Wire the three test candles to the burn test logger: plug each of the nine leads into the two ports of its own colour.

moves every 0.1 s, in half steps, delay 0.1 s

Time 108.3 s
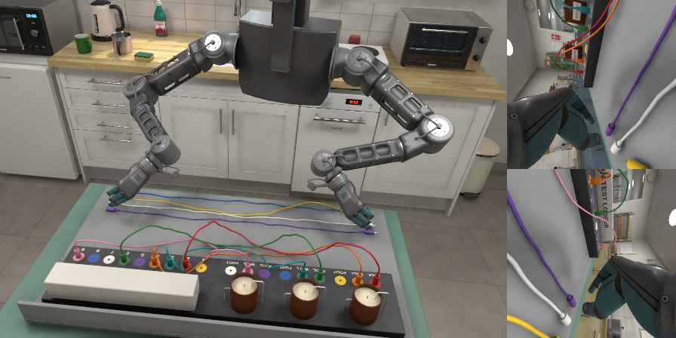C536 R398713491424564508485494401010t515529625i515565625m506543574r490540566e399670593 L591713477576564495502505600010t515471624i515435625m506457574r490459566e641661522

R495516504512490513500 L500512500508508485500e483476474
R497508503 Le492488488
R499506503 L499502503
L501502502
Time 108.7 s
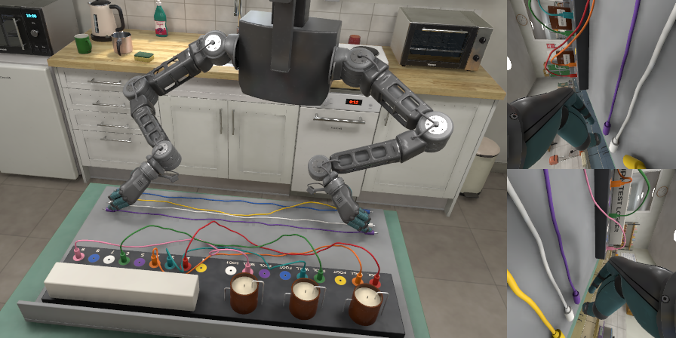C536 R397716491418557508491500400010t515529625i515565625m506543574r490540566e399670593 L591715477582557494507500600010t515471624i515435625m506457574r490459566e638656516

hold
hold
hold
R498510501500498500500 L500510500
R496522501 L501522497500498500500
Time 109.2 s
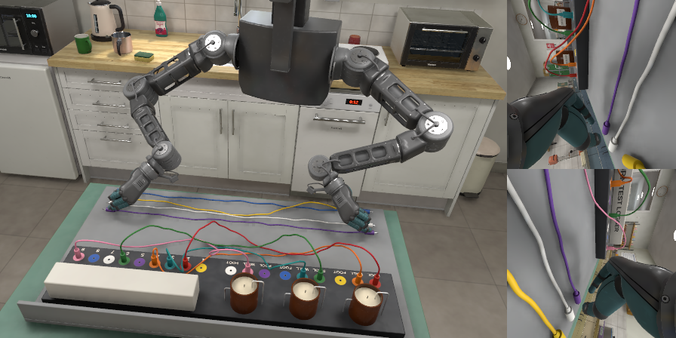C536 R397716491419558508491500400010t515529625i515565625m506543574r490540566e399670593 L591716477582557494507500600010t515471624i515435625m506457574r490459566e638656516

R496532501 L501532497
R497530499498500501500t500501500i500499500 L500532500i500501500
R499524498t500506499i500495499m500500499 L500524500t500495499i501505499
R500518500t500503500i500497500m501500500 L500516500t499497500i500503500
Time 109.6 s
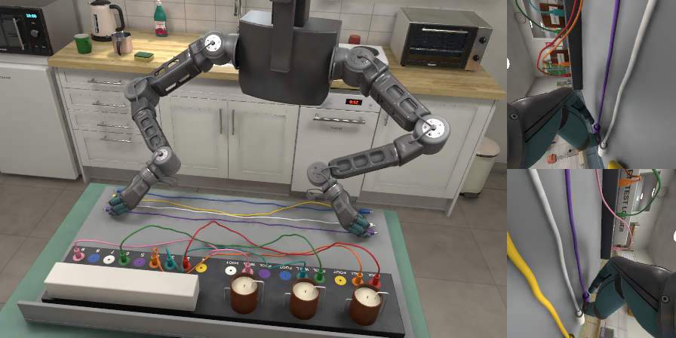C536 R396722491418557507491500400010t515529625i516564625m506543574r490540566e400672593 L591722477582557495506500600010t515471624i515436625m506457574r490459566e637659516

Rt500506499i500495499m500500499r500500499 L500508500t500494499i501506499m500500499
R503506501t502511497i502490497m500500497r500500497 Lt502488497i502511497m500500497r500500497
Rt502512496i502489496 Lt502484495i502514495
Rt502514495i502486495m500500497r500500497 Lt502486495i503515494m500500497
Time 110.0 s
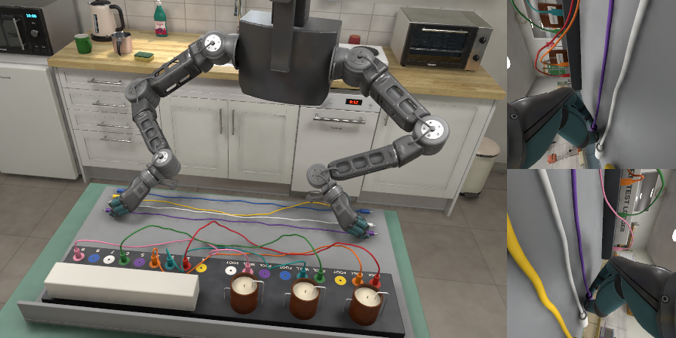C536 R396723491418557506491499400001t515536624i516560625m506544572r490541564e401673593 L591722476582557494506501600002t515465623i516440625m506457572r490459564e636659516

Ri503485495m500500497r500500497 Lm500500497r500500497
Rm500500497 Lm500500497
Rm500500497r500500497 Lm500500497r500500497
Rm500500497 Lm500500497r500500497
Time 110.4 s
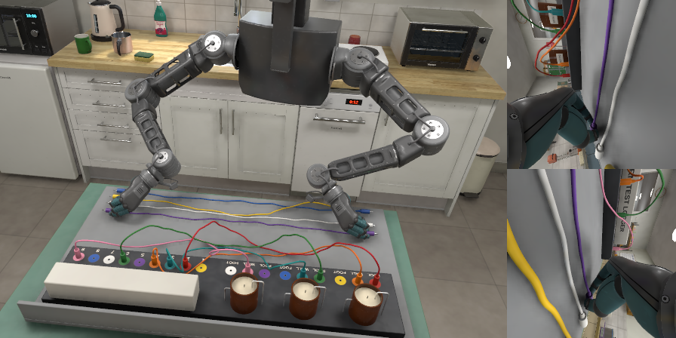C536 R396723491418557506491499400000t515537623i516560625m506544569r490541561e401673593 L591723476582557494506501600000t515463623i516440625m506457569r490459561e636659516

Rm500500497r500501497
L499506504m500500497r500499497
R505500503t502517494i503481492m500500497r500501498e497492497 L495498504t502484495i503520493m500500497
R508486500t502518494i503480492r500501498 L487482500t502483494
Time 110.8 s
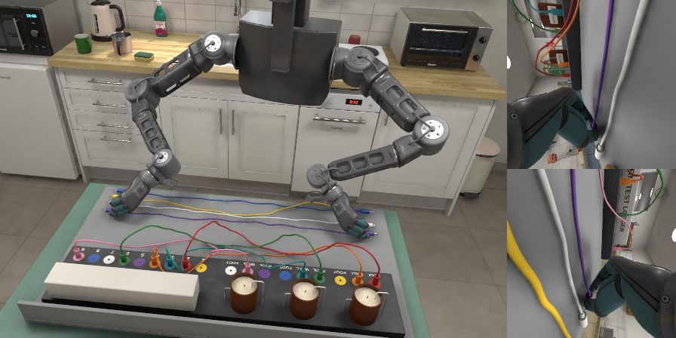C536 R396723491418557506491499400000t515537623i516560625m506544566r490541558e401673593 L591723476582557494506501600000t515463623i516440625m507456565r490459557e636659516

R513468494499500496500t502518493m500501498 L479460494501500504500i504520492m500499498r499499499e491478484
R516448483496504493500t501512496i502487495m500501498r500501499 L472440486496496508500t502488496i503513495e485446467
R517440480493508490500t501507498i501492498 L469430482493494513500t501493498i501508497r499499499e474424458
R519430475487512485500 L464420480491490518500t501492498m500499499e477414461
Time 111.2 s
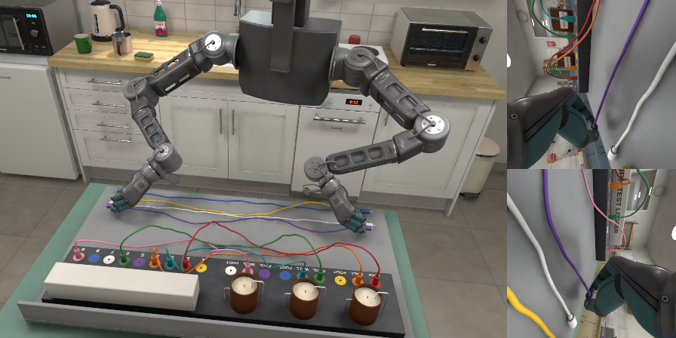C536 R399716489420560507490498401001t515536624i516559624m506545563r490543556e400671592 L587714475580560495505502600001t515464623i518441625m507455563r490458556e634655513

R521418473483516478500 L460410479489486524500t501493498e478422471
R526416463479520473500 L449408470486484529500e478438477
R531420451477522472500 L437416461485484532500i501508498e473458479
R535432443477522474500 L431430454485482532500e464476478
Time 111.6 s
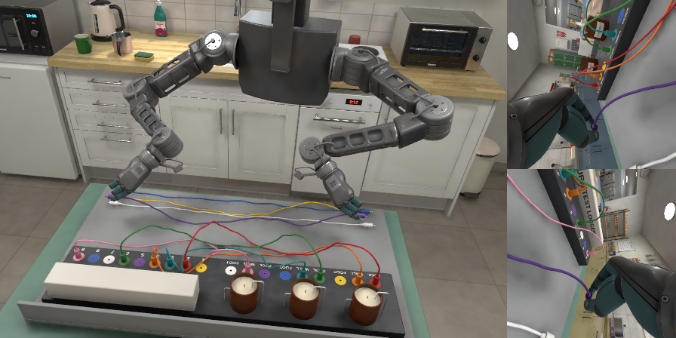C536 R404700482432573507477488403002t515535624i516559625m506545562r490543556e401670586 L577697470569573496494511599002t514465624i516441625m507455562r489457556e630639507

R537440438477520474500 L428440451485482532500e457476476
R538450434477520474500 L425450448485484532500t502491497i502509497e448466474
R537458432477520474500e525502461 L422458445483484533500e444454476
R537460432477520474500e547498435 L422464445483484533500t502489497i502512496e443466478
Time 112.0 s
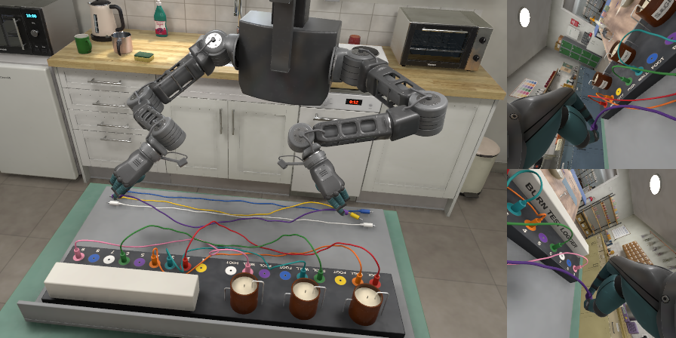C536 R413689469448585503460479411002t515535624i516559625m506545562r490543556e408671573 L561686460551586495479518596002t515465624i516441625m507455562r489457556e621633502

R537468430477520474500t501509497i501491496e551504436 L422472445485484532500t502486496i502514495e444488482
R541472429477520472500t501508498i501492497e554500437 L424476444485484532500t502484495i502516494e445502484
R537476432475520474500t501509497i501491497 L424478444483484533500t502482493i502517493
R535478432477520474500t502511496i502489496 L422484445482484531500t502480492i503519492
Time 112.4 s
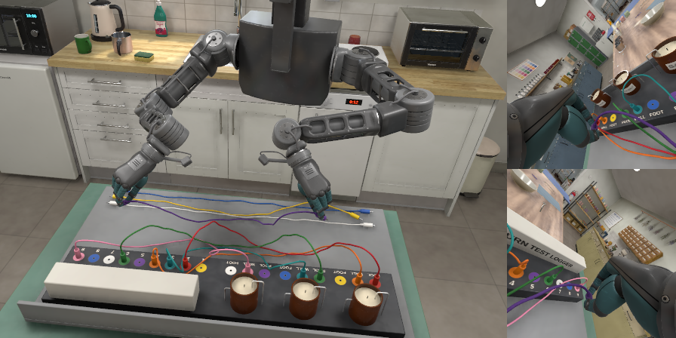C536 R421683455465594495443475421002t514535624i516559624m506545562r490543556e418671560 L545680448532594491463521590002t515465624i516442625m507455562r489457556e610629498

R535484432477520474500t502514495i502487495 L422486445482484531500t503479492i504520492
R535486432477520472500t502516494i503485494 L424490446485484532500i504521491
R536492434475520474500t502518493i503483493 L423492447483484533500
R535502439475520474500t503520492i504481492 L425502448483484533500e438512496
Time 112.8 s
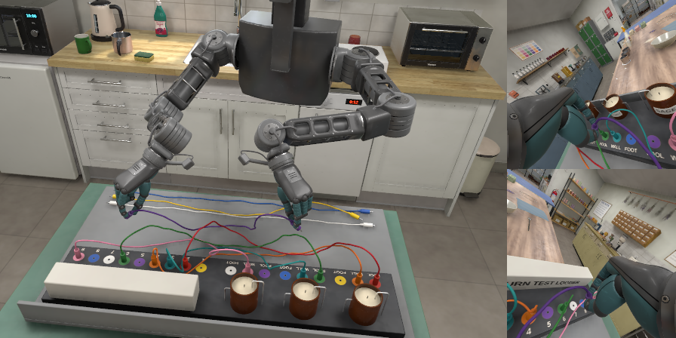C536 R429679441482597484428476435001t515536624i516559624m506545562r490543556e429669550 L528678436512598483448521583000t513464624i521442625m507455562r489457556e597632495

R532518442477520474500i503481492 L423510449482484531500
R519538461477520472500t503519493 L436530457483484533500t509481493
R505562484477520472500 L456558472483484533500
R492572507477520474500 L484576490483484533500t510481492i498520490
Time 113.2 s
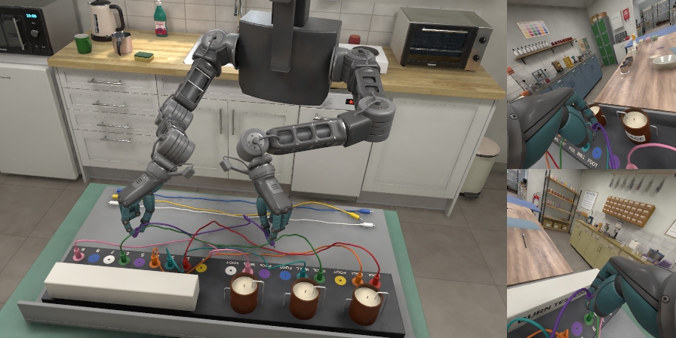C536 R435684430498595470415482450001t514536623i516559624m506545562r490543556e438668544 L513681426492596472434517573000t511463623i522443625m507455562r489457556e584635495

R488566514477520474500t504512496i502487496 L501578504482484531500
R486552515475520474500t503507498i501493498 L511566509482484531500t510487496i496515494
R486542517475520474500t503507498e490542537 L512554513485484532500t509493499i493508497
R490530516480518477500 L510540513487488527500t509493498
